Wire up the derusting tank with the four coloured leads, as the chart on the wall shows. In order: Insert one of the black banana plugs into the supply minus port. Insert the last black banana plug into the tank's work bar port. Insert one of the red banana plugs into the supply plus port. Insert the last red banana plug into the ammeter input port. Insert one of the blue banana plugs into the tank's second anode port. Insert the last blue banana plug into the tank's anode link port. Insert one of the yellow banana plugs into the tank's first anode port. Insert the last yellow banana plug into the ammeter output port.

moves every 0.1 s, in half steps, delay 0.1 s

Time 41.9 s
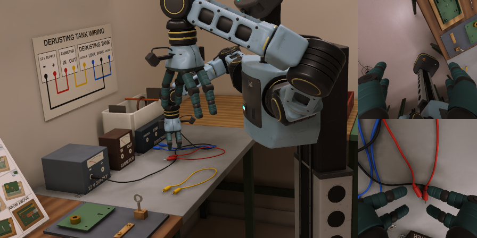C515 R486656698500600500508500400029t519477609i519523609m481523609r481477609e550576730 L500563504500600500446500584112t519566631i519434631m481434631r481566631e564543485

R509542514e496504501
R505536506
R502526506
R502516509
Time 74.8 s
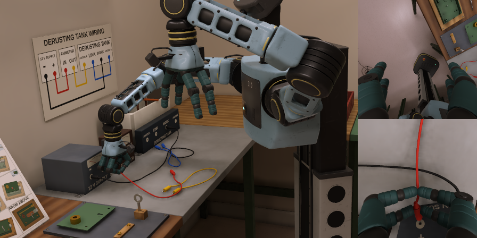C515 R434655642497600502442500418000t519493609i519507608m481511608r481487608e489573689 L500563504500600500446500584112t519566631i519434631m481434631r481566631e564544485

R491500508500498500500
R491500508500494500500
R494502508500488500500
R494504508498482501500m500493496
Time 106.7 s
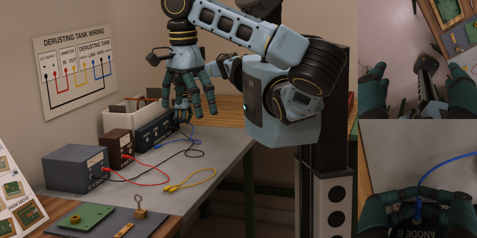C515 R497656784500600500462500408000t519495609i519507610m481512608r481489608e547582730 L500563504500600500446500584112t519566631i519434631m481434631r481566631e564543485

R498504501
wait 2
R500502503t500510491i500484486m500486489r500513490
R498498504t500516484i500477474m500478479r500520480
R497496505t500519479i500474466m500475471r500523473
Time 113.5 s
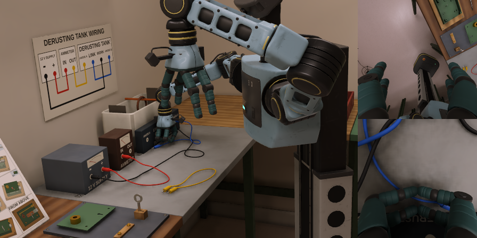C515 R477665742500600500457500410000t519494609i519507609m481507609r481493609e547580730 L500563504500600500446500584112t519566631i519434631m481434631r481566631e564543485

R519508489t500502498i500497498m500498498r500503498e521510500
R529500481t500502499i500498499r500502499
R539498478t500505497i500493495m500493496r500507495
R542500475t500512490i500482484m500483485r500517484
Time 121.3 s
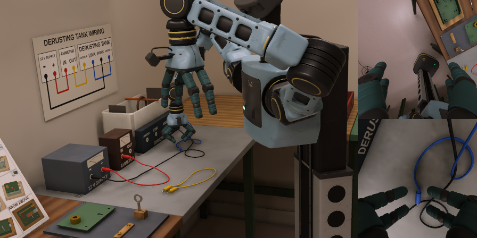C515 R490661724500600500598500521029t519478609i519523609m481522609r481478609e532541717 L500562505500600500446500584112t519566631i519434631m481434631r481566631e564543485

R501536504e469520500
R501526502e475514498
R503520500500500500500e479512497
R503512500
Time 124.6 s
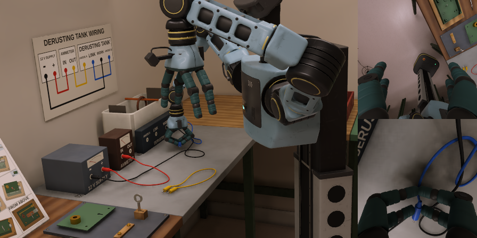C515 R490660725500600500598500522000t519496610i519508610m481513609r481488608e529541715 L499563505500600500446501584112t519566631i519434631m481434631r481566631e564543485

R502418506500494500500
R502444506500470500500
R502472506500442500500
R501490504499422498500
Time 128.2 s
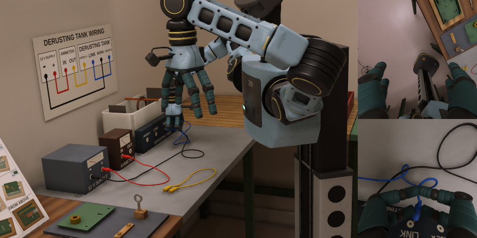C515 R487650733501600500480500402000t519496610i519508610m481513609r481488608e553555727 L500563504500600500446500584112t519566631i519434631m481434631r481566631e564543485

R475534513
R485520507
hold
R502500499501500502500
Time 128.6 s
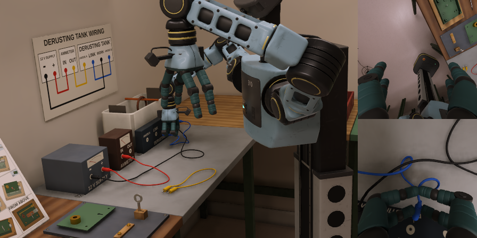C515 R483656736501600500481500402000t519496610i519508610m481513609r481488608e548562729 L499563505500600500446501584112t519566631i519434631m481434631r481566631e564543485

hold
R502498499
hold
R498498501i500491494m500493496r500506496
R492498506t500506495i500490493m500493495r500507495
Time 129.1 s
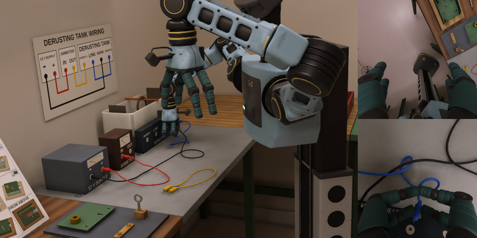C515 R483656736501600500481500402000t519496610i519508610m481513609r481488608e548562729 L500563504500600500446500584112t519566631i519434631m481434631r481566631e564543485

R483496511500502503500
R480496514
R483498511
R486498509
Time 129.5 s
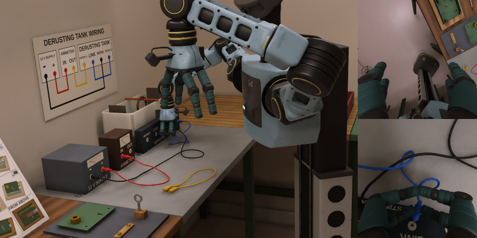C515 R480655737500600500480500402000t519496610i519508610m481512608r481489608e547563729 L500563504500600500446500584112t519566631i519434631m481434631r481566631e564543485

R488498505
R488498505500508500500
R488500502500516500500
R490502501501524502500
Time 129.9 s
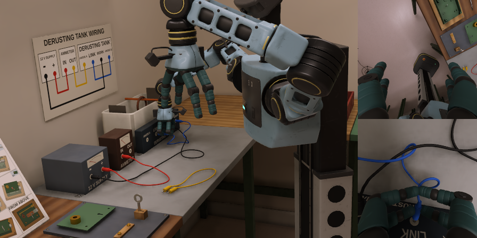C515 R477655739500600500478500403000t519496610i519508610m481512608r481489608e545566729 L500563504500600500446500584112t519566631i519434631m481434631r481566631e564543484

R493504501501526502500
R493506501500524500500
R497508500500518500500
R497504500500512500500
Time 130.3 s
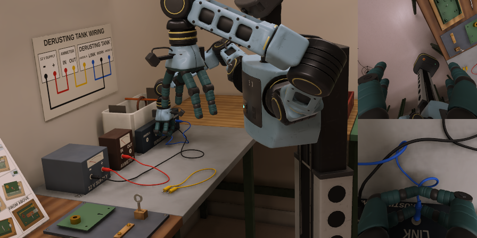C515 R476656738499600500465500406000t519496610i519508610m481513608r481490607e544567729 L500563504500600500446500584112t519566631i519434631m481434631r481566631e564543485

R498502501
hold
hold
R500500503t500511491i500484486m500486490r500512491
R500498506t500516483i500476473m500478479r500520480
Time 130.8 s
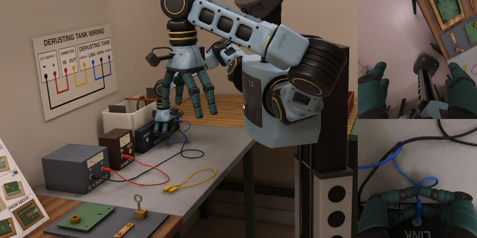C515 R476656738499600500460500408000t519496610i519508610m481513608r481490607e544567729 L500563504500600500446500584112t519566631i519434631m481434631r481566631e564543485

R497496505t500519478i500474465m500475472r500523473
R492496506
R488498508r500522474
R484498509
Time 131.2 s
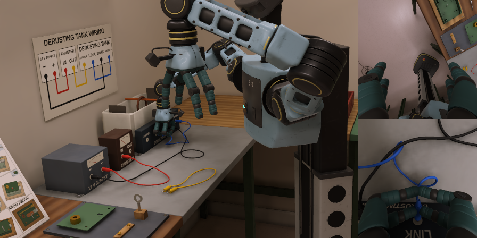C515 R476656738500600500460500408000t519496609i519507610m481510607r481492606e544567729 L500563504500600500446500584112t519566631i519434631m481434631r481566631e564543485

R484500509
R484500509i500474465
hold
hold
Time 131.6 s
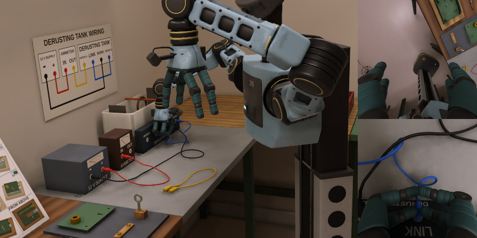C515 R475656739500600500460500408000t519496609i519507610m481510607r481492607e543569729 L500563504500600500446500584112t519566631i519434631m481434631r481566631e564543485

hold
hold
R497502503
R503502500
R504502499
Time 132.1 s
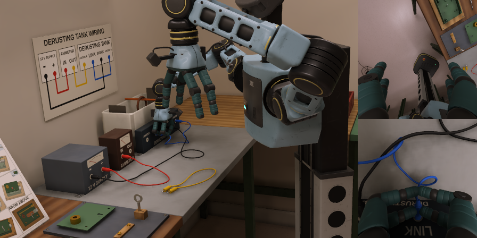C515 R475656739499600500460500408000t519496609i519507610m481510607r481491607e543568729 L500563504500600500446500584112t519566631i519434631m481434631r481566631e564543485

hold
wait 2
Ri500475466m500477474
R503500500t500511486i500480477m500483483r500516483
Rt500495495i500498492m500497496r500501496
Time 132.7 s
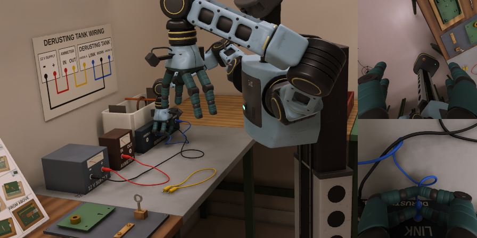C515 R475656739499600500460500408000t519496609i519507610m481510607r481491607e544568729 L500563504500600500446500584112t519566631i519434631m481434631r481566631e564543485

Rt500483500i500514499m500510502r500488502
Rt500482502i500518501m500513503r500485503
Ri500515503m500514503r500485503
Rt500495501m500507502r500493502
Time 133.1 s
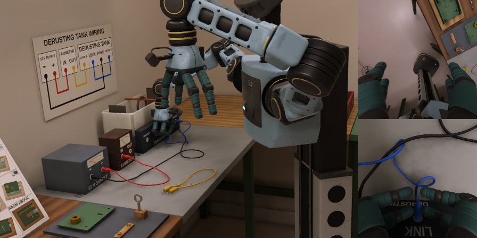C515 R475656739500600500460500408017t519482608i519516608m481517608r481483608e544568729 L500563504500600500446500584112t519566631i519434631m481434631r481566631e564543485

R502498499t500499500m500502501r500498501
Rm500499500r500501500
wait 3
R503494500
R507480496
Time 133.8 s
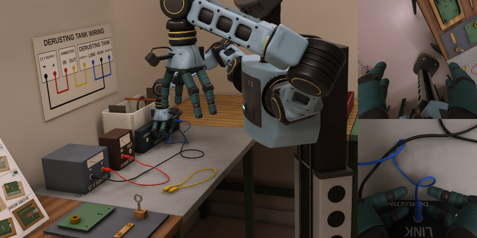C515 R475656739500600500460500408029t519477609i519523609m481523609r481477609e544568729 L500563504500600500446501584112t519566631i519434631m481434631r481566631e564543485

R513462494
R520440486
R522428473500498500500
R520434444500486500500
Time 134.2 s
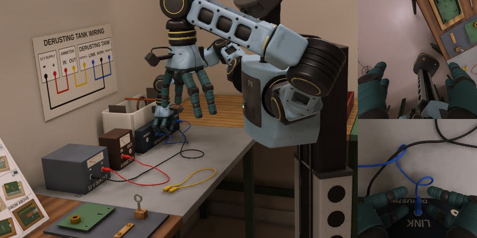C515 R477650738499600500460500408029t519477609i519523609m481523609r481477609e546564729 L500563505500600500446501584112t519566631i519434631m481434631r481566631e564543485

R516450411499472498500
R510474384499460498500
R504492371499454498500
R500504364499452498500
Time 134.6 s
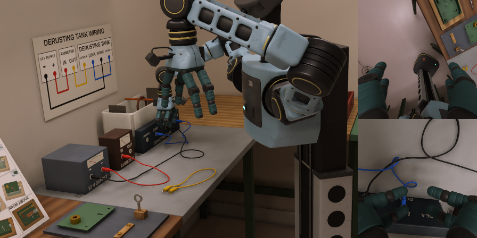C515 R480641722500600501476501403029t519477609i519523609m481523609r481477609e550558728 L500563504500600500446501584112t519566631i519434631m481434631r481566631e564543485

R500508361497454500500
R500508361497454500500
R499508362498454501500
R499508362498454501500
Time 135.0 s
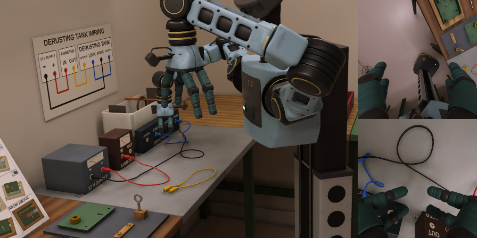C515 R479642701500600501501501400029t519477609i519523609m481523609r481477609e546562729 L500563504500600500446501584112t519566631i519434631m481434631r481566631e564543485

R499508362498454501500
R500508364497454500500
R500508364499454498500
R500508364500454500500
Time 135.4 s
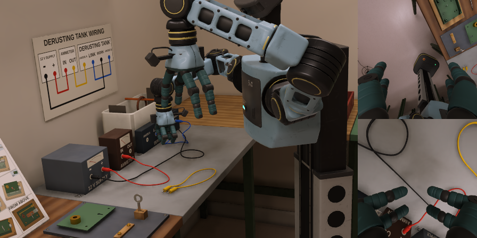C515 R479643676500600500530500405029t519477609i519523609m481523609r481477609e535579728 L500563504500600500446501584112t519566631i519434631m481434631r481566631e564543485

R499508362498454501500
R500508361498454501500
R502508362498454501500e409574404
R502508362500454500500e407544403
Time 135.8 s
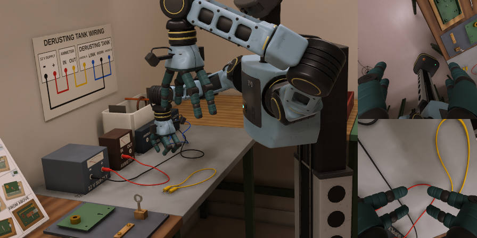C515 R479645649500600500558500419029t519477609i519523609m481523609r481477609e515605712 L500563504500600500446501584112t519566631i519434631m481434631r481566631e564543485

R500508367498454501500e411516405
R500506382497460500500e425500414
R502504407497468500500e442488431
R502502443497480500500e465486459
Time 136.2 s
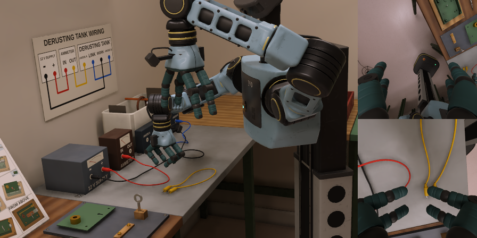C515 R479646628500600501576500435029t519477609i519523609m481523609r481477609e503607699 L500563504500600500446501584112t519566631i519434631m481434631r481566631e564543485

hold
R502500496
hold
hold
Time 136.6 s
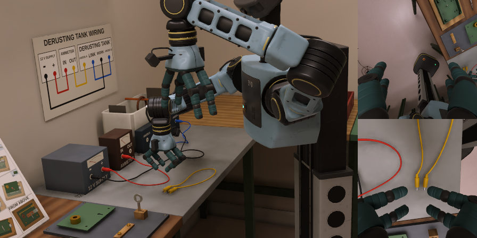C515 R479647621500600500582500442029t519477609i519523609m481523609r481477609e499605694 L500563504500600500446500584112t519566631i519434631m481434631r481566631e564543484

hold
hold
R503500503
R501500504
R501500504
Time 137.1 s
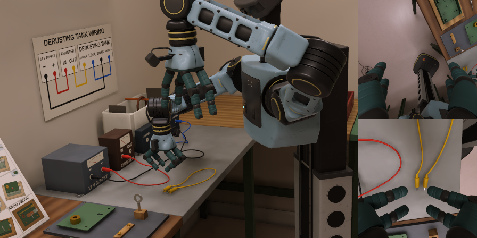C515 R479647621500600499582500442029t519477609i519523609m481523609r481477609e499605694 L500563504500600500446500584112t519566631i519434631m481434631r481566631e564543484

hold
hold
R506518510501512502500t500501500i500499500m500499500r500501500
R511540517501526502500t500505497i500493496m500492496r500508496
R516564525500542500500t500503500i500497500m500497500r500503500
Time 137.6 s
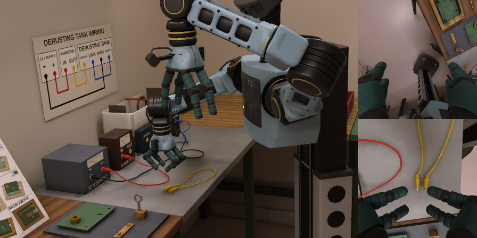C515 R479649622500600500579500439028t519478609i519522609m481522609r481478609e500606695 L500563504500600500446500584112t519566631i519434631m481434631r481566631e564543484

R518574527500548500500t500507497i500490495m500490495r500510495
R514566522500536500500t500499501i500501501m500501501r500499501
R509550514t500498501i500502502m500502502r500498502
R505538506500506500500t500497502
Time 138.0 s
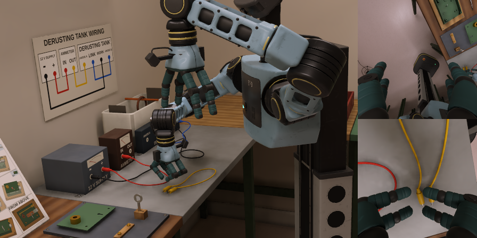C515 R481661626500600500562500422018t519482608i519517607m481516607r481484607e505610699 L500563504500600500446500584112t519566631i519434631m481434631r481566631e564543484

R500532503
R497522505
R492514506
R492508509
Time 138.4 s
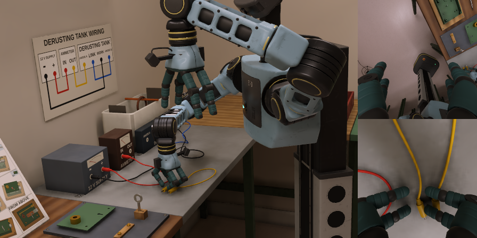C515 R481666626500600500561500421023t519480609i519519609m481519609r481481609e506611699 L500563504500600500446500584112t519566631i519434631m481434631r481566631e564543484

R494506508
hold
Rm500501501r500499501
Rm500501501
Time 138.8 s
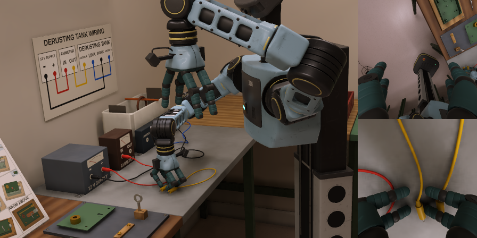C515 R480666627500600500561500421022t519481609i519519609m481519609r481481609e506611699 L500563504500600500446500584112t519566631i519434631m481434631r481566631e564543484

hold
Ri500500501m500501501r500498501
Rt500499501
Rt500504501i500495501m500496501r500504501
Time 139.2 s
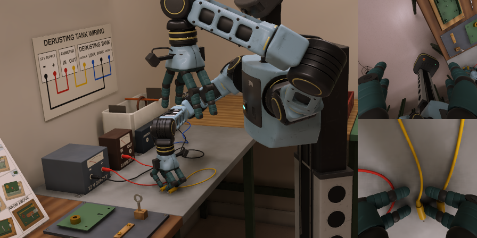C515 R480666627500600500561500421022t519481609i519519609m481519609r481481609e506611699 L500563504500600500446500584112t519566631i519434631m481434631r481566631e564543484

hold
Rt500505500i500495500m500495500r500505500
Rt500505500i500495500m500495500r500505500
Rt500505500i500495500m500495500r500505500
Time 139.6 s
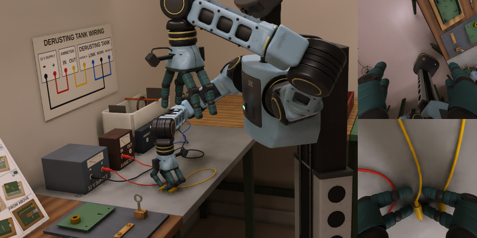C515 R480666627500600500561500421011t519487609i519514609m481514609r481486609e506611699 L500563504500600500446500584112t519566631i519434631m481434631r481566631e564543484

R501504502t500505500i500495500m500495500r500505500
Rt500505500i500495500m500501500r500499500
Rt500505500i500495500
Rt500505500i500495500r500499500
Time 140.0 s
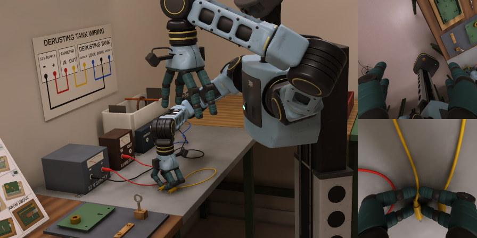C515 R480666627500600500561500421000t519493609i519509609m481513608r481487609e506611699 L500563504500600500446500584112t519566631i519434631m481434631r481566631e564543484

Rt500505500i500495500
Rt500500499i500499500m500499500r500501500
Rt500502498i500496497m500496498r500504498
Rt500503497i500494496m500493497r500507497
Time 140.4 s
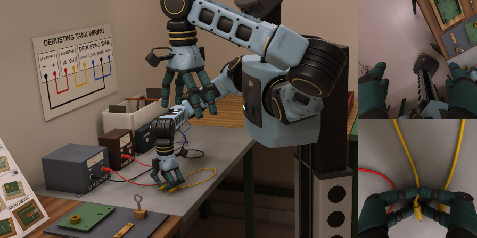C515 R480666627500600500561500421000t519494609i519508609m481514609r481487609e506611699 L500563504500600500446500584112t519566631i519434631m481434631r481566631e564543484

Rt500505497i500493495m500493496r500507496
Ri500493496m500494497
hold
hold
R501484502
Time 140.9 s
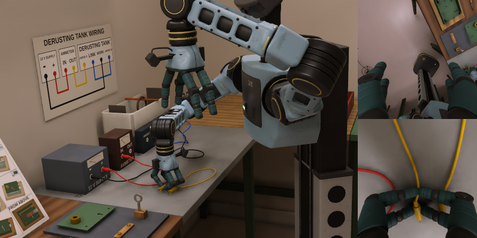C515 R480667627500600500561500421000t519494608i519508608m481512608r481488608e506611699 L500563504500600500446500584112t519566631i519434631m481434631r481566631e564543484

R501466502
R501440502
R504426505
R503420516500502500500
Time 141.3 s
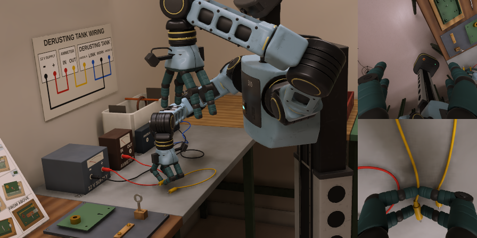C515 R480658628500600500561500421000t519494609i519508609m481512608r481488608e505609700 L500563504500600500446500584112t519566631i519434631m481434631r481566631e564543484

R502424533502508499500
R500440562502524499500
R501460591500542500500
R504480610500552500500
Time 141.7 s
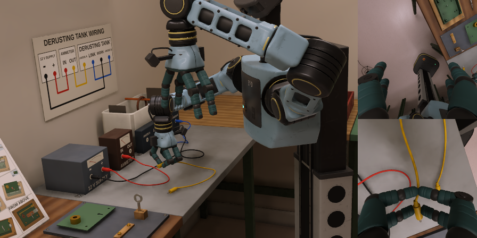C515 R480647635500600500554500416000t519494609i519508609m481512608r481488608e506604704 L500563504500600500446500584112t519566631i519434631m481434631r481566631e564543484

R504492617500554500500
R503500618502552499500
R502502617502550499500r500506497
R502500617502550499500
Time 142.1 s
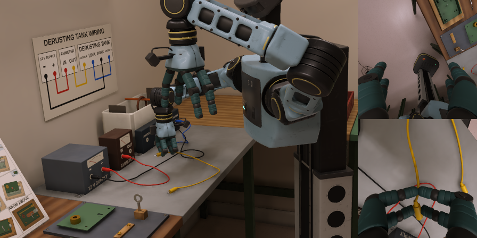C515 R480646658500600500520500402000t519494609i519508609m481512608r481488608e522592721 L500563504500600500446500584112t519566631i519434631m481434631r481566631e564543484

R502500617501552502500
R502500617501552502500
R503500618501550502500
R503500618502550499500
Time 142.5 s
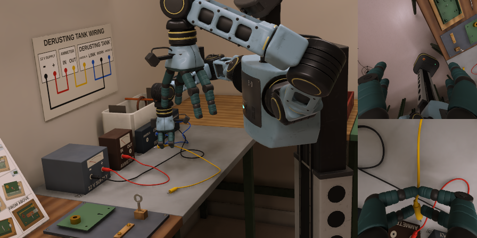C515 R480647676500600500492500400000t519494609i519508609m481512608r481488608e533581727 L500563504500600500446500584112t519566631i519434631m481434631r481566631e564543484

R503500618502550499500
R503500615500550500500e549452503
R502502614500550500500e543462501
R497510608501550502500
